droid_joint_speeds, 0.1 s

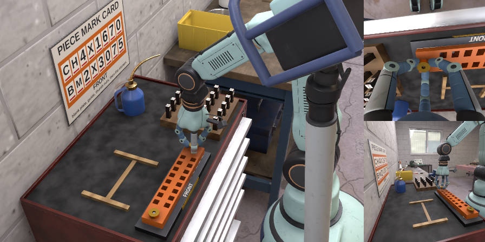R joints 5 -5 130 0 47 -61, 309 -31 64, 1 -1 -100, 58 82 0, 21, tips 0 -20 146, 15 9 146, -15 11 147. Torso joints 266. Base. Camera -55 838 933, 32 -70 -64, -92 -40 -2

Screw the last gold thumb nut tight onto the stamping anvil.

[0.02, 0.01, -0.03, 0.04, 0.04, 2.21, 0.96, 0.000, 0.000, 0.000, 0.000, 0.000, 0.000, 0.000, 0.000, 0.000, 0.000, 0.000, 0.000, 0.00]
